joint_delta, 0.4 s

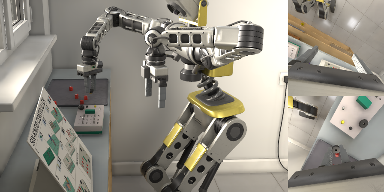R joints 106 51 -115 110 -84 75 -64, 418 -224 97, 0 0 -100, 87 49 0, 24. L joints -14 113 26 126 114 -85 43, 321 312 223, 0 0 -100, 0 100 0, 110. Torso joints 316. Base. Camera 830 1588 710, -33 -89 -33, -94 34 1

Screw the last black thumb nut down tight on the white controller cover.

R462346529489498476336476 L499500500501499501500500 B500500500
